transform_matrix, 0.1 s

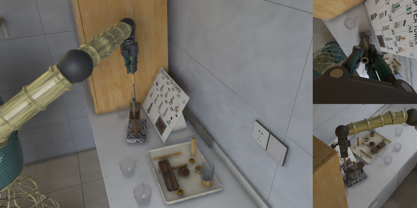R 805 169 1166, 2 2 -100, 76 -65 0, 13. Camera 519 -1140 1775, 26 81 -53, 94 -33 -4
matrix: 0.645 0.764 0.023 0.805 0.763 -0.645 0.025 0.169 0.034 0.001 -0.999 1.166; gripper: 0.013

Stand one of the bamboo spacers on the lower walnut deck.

matrix: 0.645 0.763 0.023 0.804 0.763 -0.646 0.026 0.169 0.034 0.001 -0.999 1.161; gripper: 0.008
